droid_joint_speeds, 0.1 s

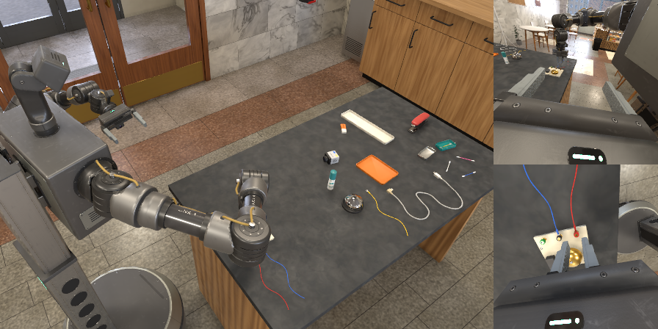R joints 77 71 -88 117 -82 -9 58, 391 -455 70, 0 0 -100, -97 23 0, 24. L joints 38 52 -38 144 -38 12 -109, 322 70 302, -7 -99 -13, -99 8 -9, 110. Torso joints 740. Base. Camera -187 -976 1187, 53 49 -70, 68 -74 0

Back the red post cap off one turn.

[0.13, 0.03, -0.52, -0.11, 0.46, -0.10, -0.08, 0.78, -0.04, 0.01, -0.01, -0.01, 0.01, 0.00, -0.05, 0.00, 0.011, 0.000, 0.000, 0.00]
